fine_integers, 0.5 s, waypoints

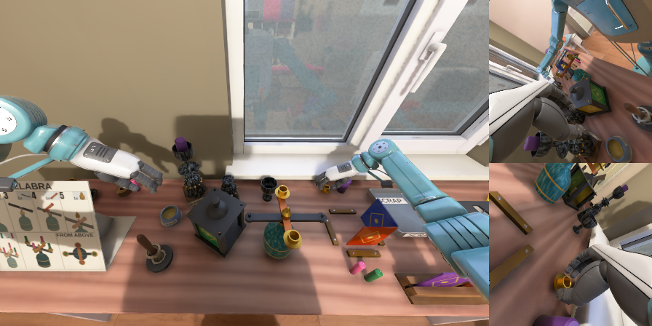R 620 -333 38, 18 -2 -98, 7 100 0, 35, tips 15 22 124, 21 71 125, 4 72 126. L 445 241 244, 22 -5 -98, 2 100 -5, 31, tips 15 -24 125, 21 -70 126, 4 -70 126. Base. Head 0 42. Camera 196 0 545, 74 0 -67, 0 -100 0
61963,-33303,3764,959,29572,-156,3454,1498,2217,12407,2124,7149,12536,422,7193,12551,44517,24102,24415,280,29229,-722,3130,1476,-2369,12475,2106,-7006,12594,441,-6992,12555,0,0,0,7,7313

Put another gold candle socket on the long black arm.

61957,-33261,3339,1041,29623,-100,1860,1510,2865,12407,2122,6190,12539,425,6113,12555,44517,24102,24411,280,29229,-722,3133,1465,-2383,12475,2103,-7013,12592,444,-6999,12552,0,-1,0,7,7318
